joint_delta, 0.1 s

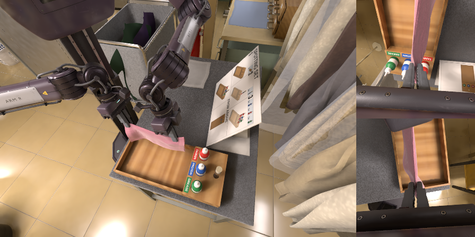R joints 3 37 -61 124 -13 -84 52, 302 -59 187, 34 0 -94, 45 -88 16, 4. L joints 45 21 -69 90 -73 -58 -15, 474 33 187, 34 0 -94, -45 88 -16, 4. Torso joints 945. Base. Camera 699 -119 701, -45 34 -83, 67 74 -6

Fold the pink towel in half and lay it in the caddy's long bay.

R405502648507473539415496 L525433493416524500477496 B500500500
